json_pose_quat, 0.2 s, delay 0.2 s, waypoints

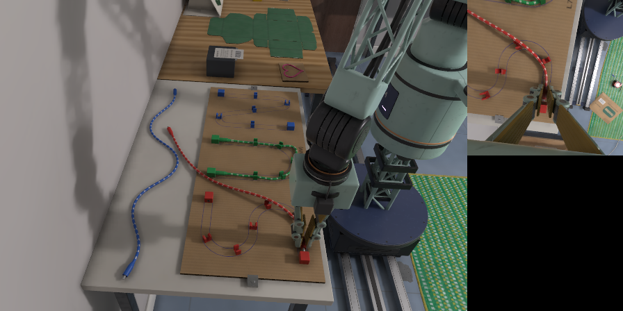R 498 615 27, 0 0 -100, -100 0 0, 11. Camera 677 1102 757, 0 -72 -70, -100 -4 4
{"arm": {"position": [0.498, 0.615, 0.027], "rotation": [0.000, 0.707, -0.707, -0.001], "gripper": 0.011}}

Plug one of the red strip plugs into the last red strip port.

{"arm": {"position": [0.499, 0.615, 0.028], "gripper": 0.000}}
